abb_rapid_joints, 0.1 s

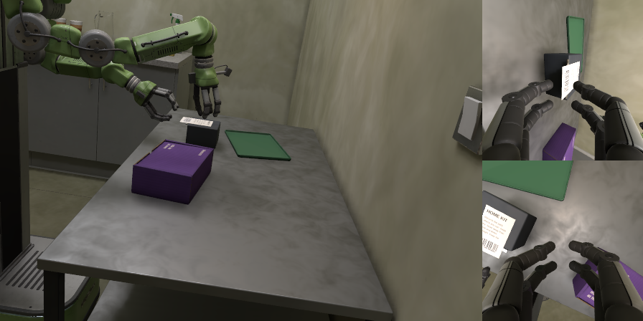R joints -20 11 59 42 138 125 -143, 598 -5 160, 18 9 -98, 49 -87 1, 20, tips 18 -19 146, 18 18 147, -18 18 146, -18 -18 146. L joints -11 -48 25 117 153 39 10, 449 167 98, 88 -1 -47, 47 0 88, 30, tips 18 23 146, 18 -23 147, -18 -23 147, -18 23 147. Torso joints 728. Base. Camera 714 -1364 496, 1 94 -34, 99 4 15
T_ROB_R: MoveAbsJ [-19.8,11.5,58.6,41.9,137.6,124.8,-142.8], vmax, fine, tool0;
T_ROB_R: g_MoveTo 20.1;
T_ROB_R: Set_thumb [18.1,-18.5,146.4];
T_ROB_R: Set_index [18.4,17.6,146.6];
T_ROB_R: Set_middle [-18.4,17.9,146.3];
T_ROB_R: Set_ring [-18.4,-17.6,146.3];
T_ROB_L: MoveAbsJ [-11.2,-47.8,24.5,117.0,152.8,38.6,9.6], vmax, fine, tool0;
T_ROB_L: g_MoveTo 30.4;
T_ROB_L: Set_thumb [18.3,23.4,146.2];
T_ROB_L: Set_index [18.4,-22.9,147.0];
T_ROB_L: Set_middle [-18.4,-23.0,146.9];
T_ROB_L: Set_ring [-18.4,22.9,147.0];
Set_torso [728.0];
Set_base [0.0,0.0,0.0];

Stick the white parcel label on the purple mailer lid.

T_ROB_R: MoveAbsJ [-19.8,11.4,58.7,41.9,137.6,124.8,-142.8], vmax, fine, tool0;
T_ROB_R: g_MoveTo 20.6;
T_ROB_R: Set_thumb [18.1,-18.4,146.3];
T_ROB_R: Set_index [18.4,18.2,146.2];
T_ROB_R: Set_middle [-18.4,18.2,146.4];
T_ROB_R: Set_ring [-18.4,-18.5,146.4];
T_ROB_L: MoveAbsJ [-9.7,-42.7,24.3,111.6,155.2,37.5,7.6], vmax, fine, tool0;
T_ROB_L: Set_thumb [18.3,23.5,146.3];
T_ROB_L: Set_index [18.4,-22.9,147.1];
T_ROB_L: Set_middle [-18.4,-23.6,146.1];
T_ROB_L: Set_ring [-18.4,22.8,147.0];
Set_base [0.0,-0.2,0.0];
